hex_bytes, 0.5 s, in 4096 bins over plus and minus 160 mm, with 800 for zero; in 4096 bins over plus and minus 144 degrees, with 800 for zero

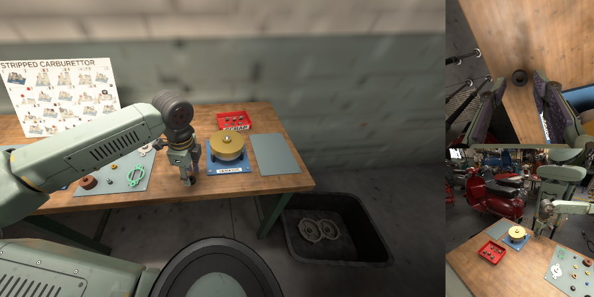R -108 441 303, 0 100 0, 19 0 98, 45. Base. Head -5 46. Camera 482, 0 72 69, 100 0 0

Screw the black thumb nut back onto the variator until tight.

8027FF89F800800800A0B800800800800800
